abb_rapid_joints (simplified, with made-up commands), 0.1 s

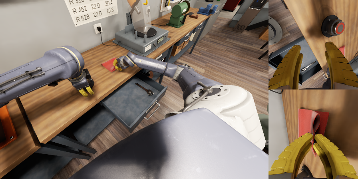R joints 42 48 -48 100 -163 61 109, 732 -327 925, 76 14 -63, -62 -12 -78, 1. L joints 81 13 -78 120 113 -133 52, 508 -34 1063, 38 -4 -93, 92 -9 38, 67. Camera 80 -44 1477, 49 -36 -79, -59 -81 0
T_ROB_R: MoveAbsJ [41.6,48.2,-48.3,99.6,-162.8,60.9,109.4], v10, fine, tool0;
T_ROB_R: g_MoveTo 1.2;
T_ROB_L: MoveAbsJ [80.6,13.4,-78.2,119.6,112.5,-132.6,52.1], v10, fine, tool0;
T_ROB_L: g_MoveTo 67.2;

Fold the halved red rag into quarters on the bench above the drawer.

T_ROB_R: MoveAbsJ [41.7,48.6,-48.2,100.2,-162.7,61.3,109.4], v30, fine, tool0;
T_ROB_R: g_MoveTo 21.2;
T_ROB_L: g_MoveTo 66.6;
